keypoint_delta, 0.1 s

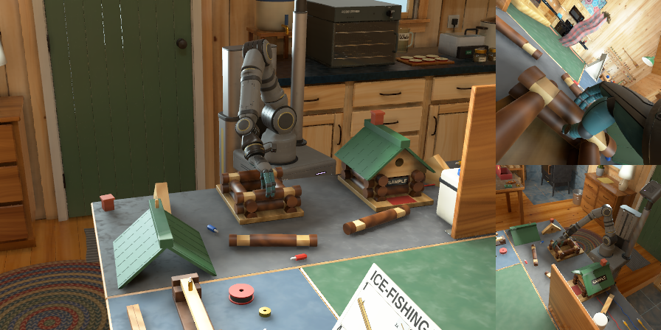R 62 699 1612, 11 96 -27, 27 -29 -92, 41, tips 12 12 104, 18 66 106, 3 66 105. Base. Camera 1573, 0 35 94, 100 0 0

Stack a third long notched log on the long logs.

R501470492498501509499500497t501497500i500503500m500504500 B500500500
